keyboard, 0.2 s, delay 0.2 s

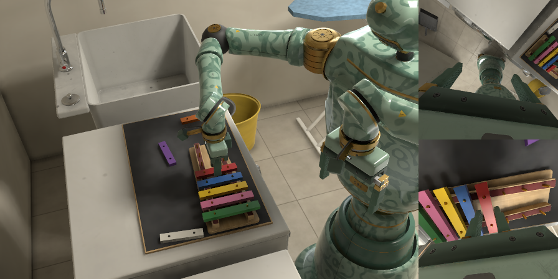R -37 996 979, 0 100 0, -25 0 97, 28. L 234 728 641, 0 100 0, -62 0 79, 110. Base. Camera 1056, -4 67 74, 100 6 0

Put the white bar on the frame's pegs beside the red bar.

R> a21 r11 s45 e2 z5
